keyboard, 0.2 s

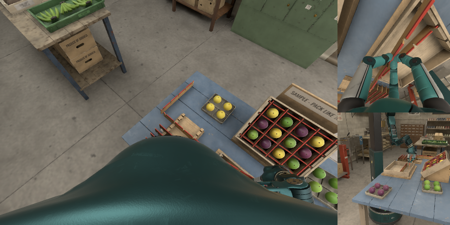R 398 737 42, -5 100 -8, -55 -10 -83, 0, tips 0 -11 152, 6 3 151, -6 3 151. Base. Camera 868, 0 88 47, 100 0 0

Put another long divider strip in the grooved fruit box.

> d1 f6 i3 e7 l2 z20 index 0 0 1
